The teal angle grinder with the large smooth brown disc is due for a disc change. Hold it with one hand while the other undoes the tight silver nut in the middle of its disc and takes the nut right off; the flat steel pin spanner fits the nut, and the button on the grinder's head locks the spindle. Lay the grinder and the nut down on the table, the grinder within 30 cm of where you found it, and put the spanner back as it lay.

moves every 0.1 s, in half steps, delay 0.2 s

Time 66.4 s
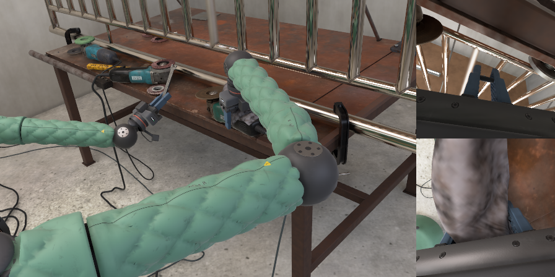C532 R508670536494597524590495544064e532621398 L447664593567457560439514578018e288660545

L496498503491510482500
L498496499474520473500e513510500
L499496497458534460500
L499494497446544449500
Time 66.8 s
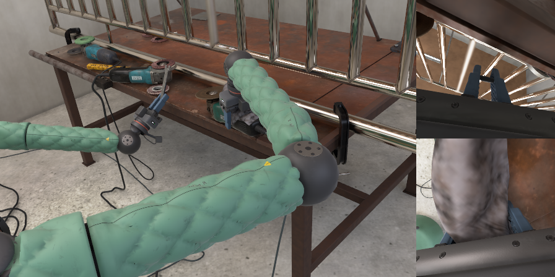C532 R508670536494597524590495544064e532621398 L445666595563449559445524580018e289662545

L499496497440550443500
L499496497438550442500e509516496
L499494497438550442500
L499494497438550442500
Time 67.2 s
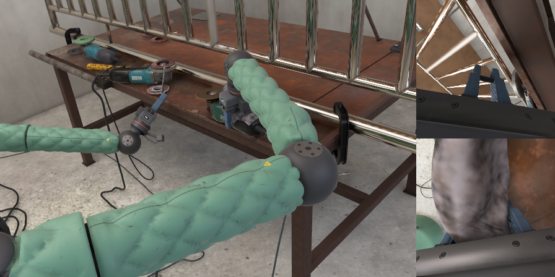C532 R508670536494597524590495544064e532621398 L445666595563449559489569571018e289665543

L499496497440550443500
L501496498442550442500e511516497
L501496498440550441500
L499494497440550443500
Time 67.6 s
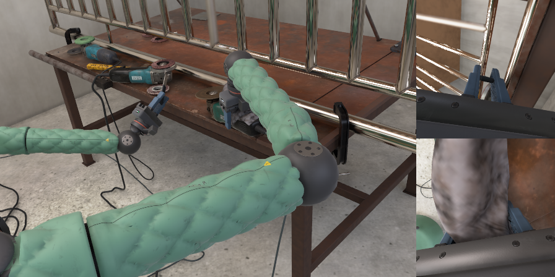C532 R508670536494597524590495544064e532621398 L445666595563449559544586527018e288667542

L499496497438550442500
L499496497438550442500e510518494
L499496497438550442500
L499494497440550443500
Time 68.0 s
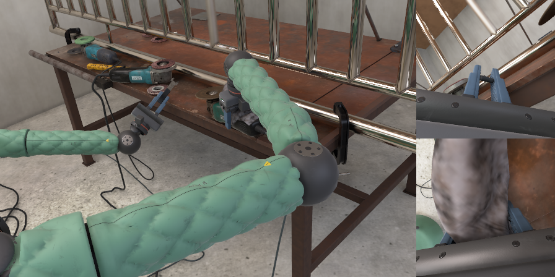C532 R508670536494597524590495544064e532621398 L445666595563449559576557469018e288670541

L500496496454538455500
L501496498466528466500e512512499
L500504500483516482500
L502514501
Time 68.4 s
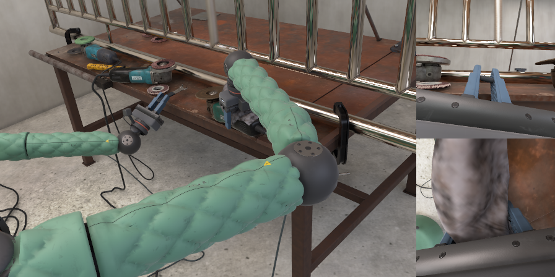C532 R508670536494597524590495544064e532621398 L445666595563449559572508431018e288673539

L504522500500500500500
L504524500
L501518498
L499508497500500500522
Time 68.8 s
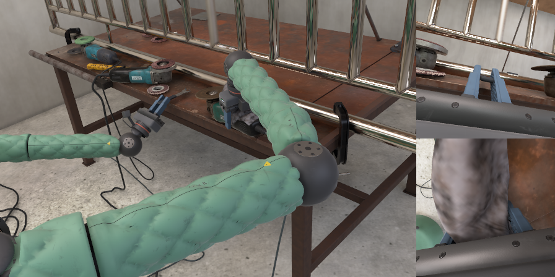C532 R508670536494597524590495544064e532621398 L446670595563449559569501427018e289675539

hold
hold
hold
hold
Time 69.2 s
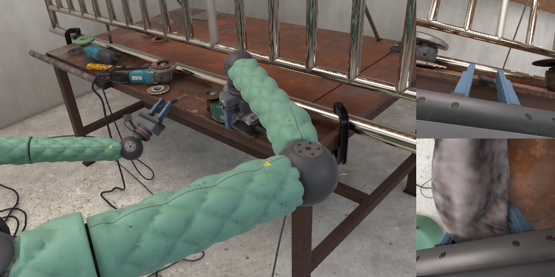C532 R508670536494597524590495544064e532621398 L446672595563449559569501427040e289675539

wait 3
L501496498496500503500
L501498498492500507500
L499498497485500515500
L497498496481500519500
L497496496478500525500
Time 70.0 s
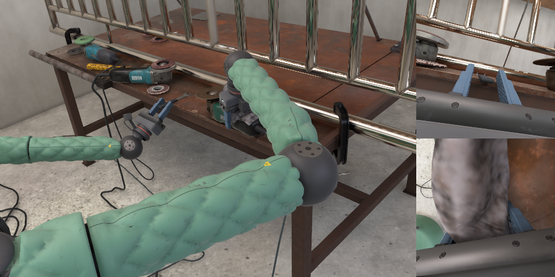C532 R508670536494597524590495544064e532621398 L446673596565454561569500427040e287673539

L499498497477500526500e486462513
L499498497474498527500
L498498495475498525500
L497498496475500525500
